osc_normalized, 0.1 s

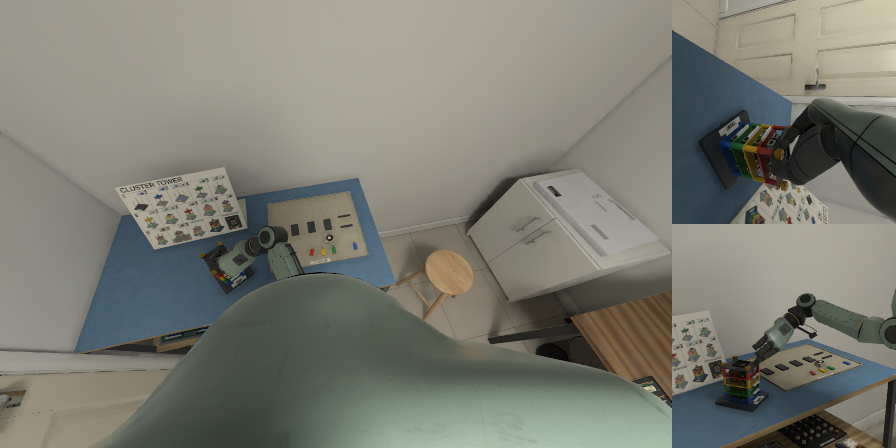R 500 302 155, 55 48 -69, -65 76 0, 11, tips 20 35 149, 21 77 150, 8 53 89, -13 48 80. Base. Camera 98 -14 941, 52 -11 -85, -20 -98 0

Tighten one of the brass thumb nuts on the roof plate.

[0.000, 0.000, 0.000, 0.000, 0.000, 0.000, 0.80, 0.000, 0.000, 0.000, 0.000, 0.000, 0.000, 0.000, 0.000, 0.000, 0.000, 0.000, 0.000, 0.000, 0.000, 0.000]
